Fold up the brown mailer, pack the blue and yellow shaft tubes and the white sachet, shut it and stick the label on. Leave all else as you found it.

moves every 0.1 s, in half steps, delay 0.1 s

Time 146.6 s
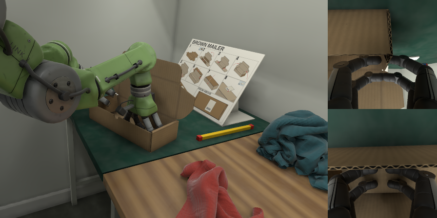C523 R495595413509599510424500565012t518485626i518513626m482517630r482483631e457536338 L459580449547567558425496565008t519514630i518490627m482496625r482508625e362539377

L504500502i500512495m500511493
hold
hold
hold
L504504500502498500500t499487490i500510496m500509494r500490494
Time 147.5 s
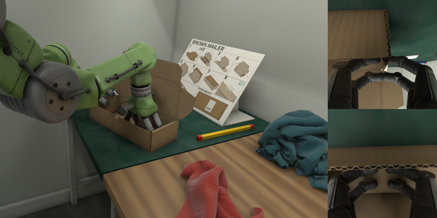C523 R495595413509599510424500565012t518485626i518513626m482517630r482483631e457536338 L459580449546564561424493565008t518512629i518488629m482496626r482508626e362539376

L506512496518500513500t500497499m500497502r500503502
L504516496512500512500t500498500m500497502r500503502
L504518498506498512500i500500499m500497501r500503501
L504518500504498512500t500498500m500497501r500503501
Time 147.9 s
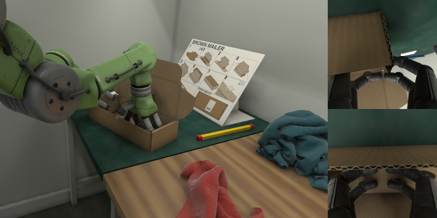C523 R495595413509599510424500565012t518485626i518513626m482517630r482483631e457536338 L459581449542561567426480564012t518514629i518486630m482493628r482511628e362540378

L504522500502498512500i499500500
L502524502496498512500r500502502
L500526502492496512500t500498500i500501500
L498530502494496510500i500501499r500502503
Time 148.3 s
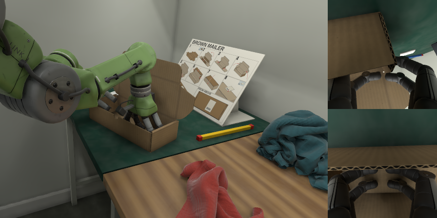C523 R495595413509599511424500565012t518485626i518514626m482517630r482483631e457536338 L460582449537563568427475563013t518515630i518485630m482491628r482513626e365540379

L498534502m500499501
L498536502496500504500
L496538500
L496538500r500503506
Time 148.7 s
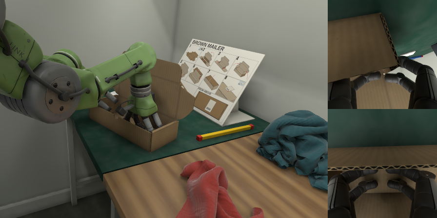C523 R495595413509599511424500565012t518485626i518514626m482517630r482483631e457536338 L460583449535564568427474563013t518515630i518486629m482490629r482513623e367540380

L494540500
L494542500
L494544500
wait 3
L492536500496500502500t500494497i500505497m500505497r500497505
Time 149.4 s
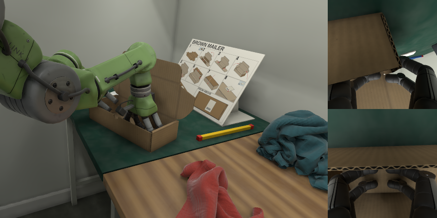C523 R495595413509599511424500565012t518485627i518514627m482517630r482483631e457536338 L460583450536564568427474563014t518516630i518486629m482490629r482513622e367540380

L492528500496500500500t500489494i500513493m500512492r500491502
L492522500t500484491i500519488m500518488r500485498
L494516498m500514491
L496514498t501484491i500522487m500510495r500485497
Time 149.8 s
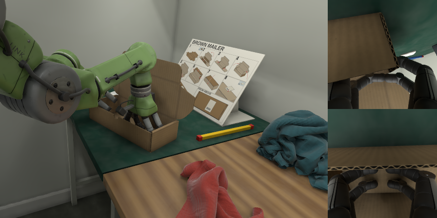C523 R495595413509599511424500565012t518485626i518514626m482517630r482483631e457536338 L460583450537564568426475563012t518513630i518486630m482499624r482511623e366540379

L496512498i500522486r500485496
Lt501484490i500521487m500512494r500484496
L498512498t500484489r500484494
hold
hold
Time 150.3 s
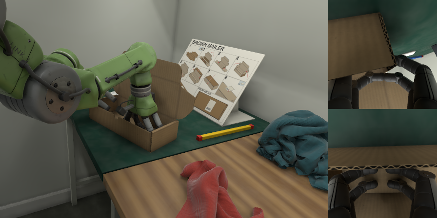C523 R495595413509599510424500565012t518485627i518514626m482517630r482483631e457536338 L460582450537564568426476563006t519512631i518490629m482498626r482509625e365540379

hold
L500518498t499487490i500516490m500510494r500487495
L500522498500498506500t499488492i500513492m500508496r500489497
L500528498498498508500t499489492i500512493m500506497r500491498
L500532498t500490493i500510495m500505498r500492499
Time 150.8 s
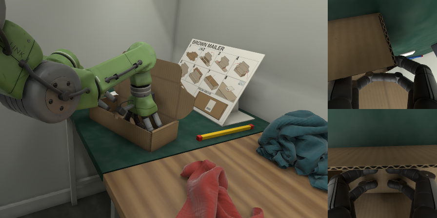C523 R495595413509599511424500565012t518485627i518514626m482517630r482483631e457536338 L460582450536563568426474563006t518512632i518490629m482497626r482509625e365540379

L498536500494498508500m500504499r500493500
L498540500492498508500t501491494i500509495r500494500
L498544500492498508500i500508496m500503500r500494501
L498548500492498508500
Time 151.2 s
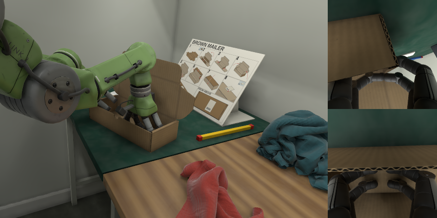C523 R495595413509599511424500565012t518485627i518514627m482517630r482483631e457536338 L460583449535565567426474563006t518513631i518490629m482497625r482510624e367540380

L498548500i500507496m500502501r500495502
L496550500t500491495
L496552500
R504504504 L504504504500500500500i500506497
hold
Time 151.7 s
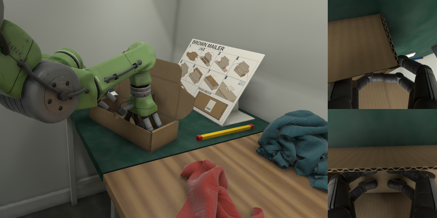C523 R495595413509599511424500565012t518485627i518514627m482517630r482483631e457536338 L460583450534566567426474563006t519513631i518491628m482497626r482511622e368540380

Lm500503498
hold
hold
L500500500488498500500t500493496i500506497m500503498
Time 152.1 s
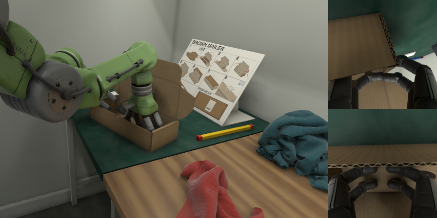C523 R495595414509599510424500565015t518484628i518515628m482517630r482483631e457536338 L460583450535566567426474563007t519513631i518490629m482496628r482509625e367540380

L498492498478496497500t500497499i500502499m500501499r500499500
L498492498482496497500t500501500i500499500m500501500r500501500
Lm500499500r500502500
Lt500502499i500497500r500503500
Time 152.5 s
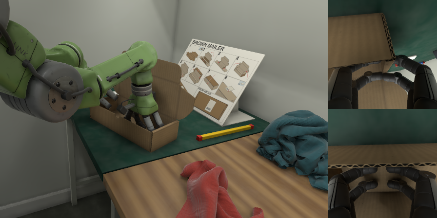C523 R496595414509599510424500565015t518484629i518515628m482517630r482483631e457536338 L460582450535571561425482564007t519513632i518490629m482495628r482508625e368539380

Lt500502499i500497500m500497500r500503500
Lt500505499i500494500m500494500r500506501
Lt500510500i500489501m500485502r500512503
Lt500508500i500491501m500486502r500511504
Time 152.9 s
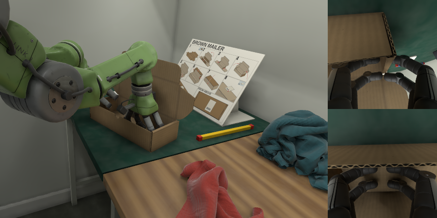C523 R496595414509599510424500565015t518484628i518515628m482517630r482483631e457536338 L460582450535572560425483564014t519517632i518487629m482492628r482512626e368539380

Lt499504500i500493501m500489502
Lt499500499m500494501
Lr500501501
Lt500499499
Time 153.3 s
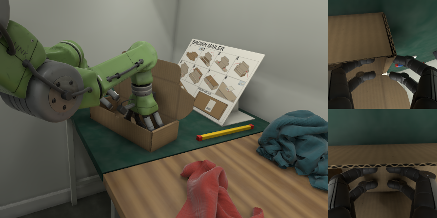C523 R496595414509599510424500565015t518484628i518515628m482517630r482483631e457536338 L460582450534572560425482564030t518524632i518478630m482479630r482522629e368539380

Lr500500501
L498500498r500500501
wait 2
L498500500
hold
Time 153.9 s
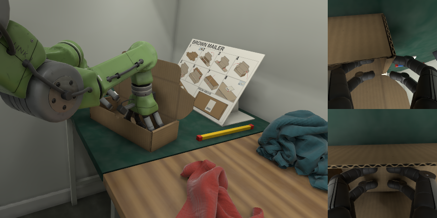C523 R496595414509599510424500565015t518484628i518515628m482517630r482483631e457536338 L460582450534572560425482564030t518523631i518477630m482477631r482523631e368539380

hold
Lt500502502i500498502m500498502r500502502
Lt500511510i500487511m500487511r500513511
Lt500529517i500469517m500469517r500531517
Lt500538514i500461514m500460514r500539514
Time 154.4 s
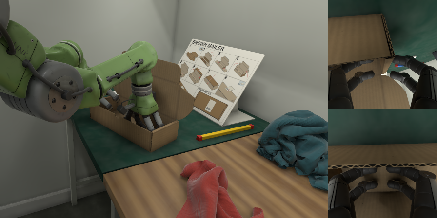C523 R496595414509599510424500565015t518484628i518515628m482517630r482483631e457536338 L460582450534572560425482564036t518526634i518474634m482474634r482526634e368539380

Lt500538506i500466506m500466506r500534506
Li500479501m500479500r500521500
Lt500512499i500487499m500488499r500513499
Lt500504499m500493499r500507499
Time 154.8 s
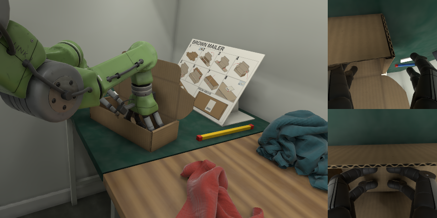C523 R496595414509599510424500565015t518484628i518515628m482517630r482483631e457536338 L460582450534572560425482564121t518570648i518433648m482433648r482567648e368539380

hold
R500510496 L490484498492506506500
R500514494 L472460493477516515500
R500520494 L460440491467522523500
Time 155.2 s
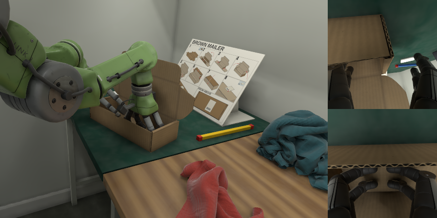C523 R496595414509599510424500565015t518484628i518515628m482517630r482483631e457536338 L459581449534574558426483565126t518574647i518426647m482426647r482574647e368539380

R500524494 L456434488463526527500
R498528492 L460446497469536527500
R498532492 L466470509483550525500
R498536490 L471490517491558524500
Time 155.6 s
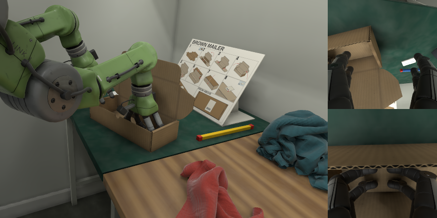C523 R496595414509599511424500565015t518484627i518516627m482517630r482483631e457536339 L450569447529590533443488582126t518574647i518426647m482426647r482574647e372534382

R498540488 L473496519493560522500
R498542488t500499503i500500503m500498499r500502499 L473496519493560520500
R498542488500500498500t500500504i500498503m500497499r500503499 L473496519495560520500
Rt500501504i500497503m500496498r500504498 L475498519495562520500
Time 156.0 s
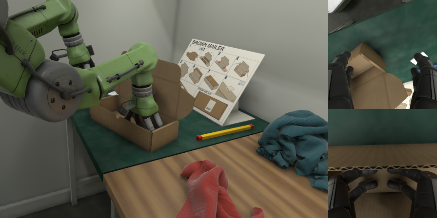C523 R496596414509599511424500565016t518484625i518516626m482517630r482483630e457536339 L443567450526595517486487598126t518574647i518426647m482426647r482574647e377532387

Rt500502504i500495503m500495498r500505498 L475498519495562522500
L475496519495560522500
Ri500496503m500498499r500502499 L477496519495560520500
Rt500500505i500499504m500501501r500499500 L491498526495556518500
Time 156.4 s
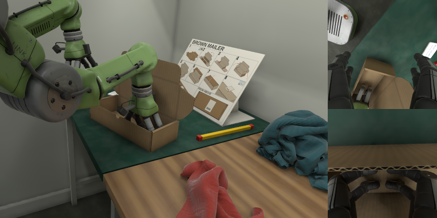C523 R496596414509599511424500565013t518486625i518514625m482512628r482488628e457536339 L437567453516599504532491594126t518574647i518426647m482426647r482574647e382529394

Rt500498505i500501505m500503501r500498501 L511500536495550518500
Rt500496506i500503506m500503502r500497502 L535502537498534512500
Ri500504506m500503501r500497501 L559504526500516506500
Rm500503501r500497501 L564502498
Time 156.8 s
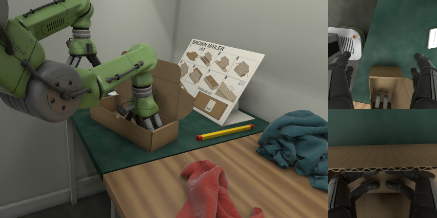C523 R496596414509599511424500565008t518487624i518512624m482514629r482487629e457536339 L438567459505600496564499577126t518574647i518426647m482426647r482574647e389525403

Ri500505506 L555500466
Rt500496507 L528500449
Ri500506507 L496500452r500499500
Rt500495507r500497502 L478502457
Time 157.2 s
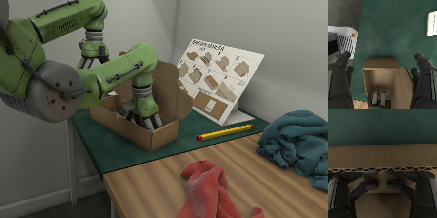C523 R496596414509599511424500565008t518487624i518512624m482515629r482485629e457536339 L447567455504600497565500576126t518574647i518426647m482426647r482575647e394524403

L480502457
L494502454
L510502452r500497501
Rm500502502 L526500457
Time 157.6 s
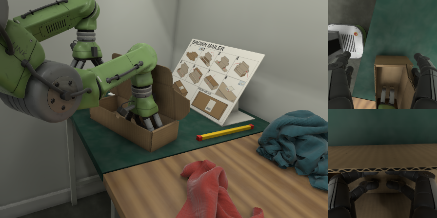C523 R496596414509599511424500565008t518487624i518512624m482515629r482485629e457536339 L444567447505600497565499576126t518574647i518426647m482426647r482576646e388526396

L539500463
L549500476r500495502
L554500490r500496502
Rm500502501e493508486 L552500504e535502519
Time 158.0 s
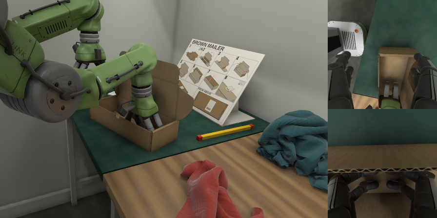C523 R496596414509599511424500565008t518487624i518512624m482515629r482485629e457536339 L450567438504600497564500576126t518574647i518426647m482426647r482573647e389525395

L545502516r500501500
L531502517r500503499
L516500511r500504499
L506500504r500506498
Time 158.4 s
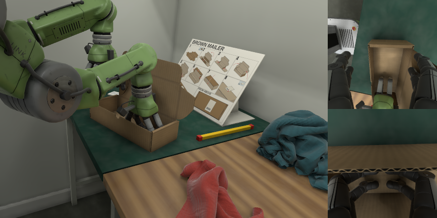C523 R496596414509599511424500565008t518487624i518512624m482515629r482485629e457536339 L459567439504600497565500576126t518574647i518426647m482426647r482569649e396525399

hold
Lr500508497
Lr500509496
hold
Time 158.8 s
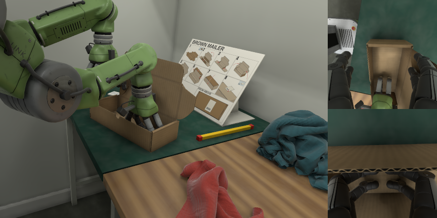C523 R496596414509599511424500565008t518487624i518512624m482515629r482485629e457536339 L459567440504600497565500576126t518574647i518426647m482426647r482569649e396525399

Lr500510496
Lr500510496
Lr500510496
Lr500510496
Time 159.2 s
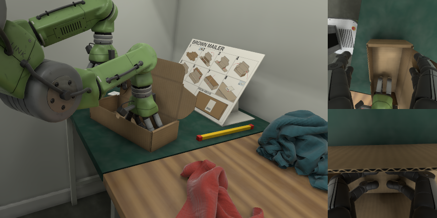C523 R496596414509599511424500565008t518487624i518512624m482515629r482485629e457536339 L459567440504600497565500576126t518574647i518426647m482426647r482572648e396525399

Lr500510495
L498502494r500510495
L489504480
L477506465r500508496
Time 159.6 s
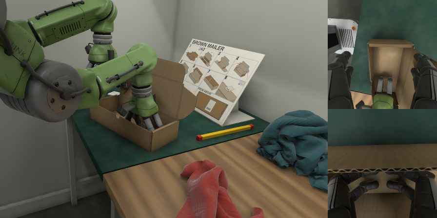C523 R496596414509599511424500565008t518487624i518512624m482515629r482485629e457536339 L458567439504600497565500576126t518574647i518426647m482426647r482576645e396525399

L470506457r500504498
L466506453
L462506453r500499501
L459508469r500495503
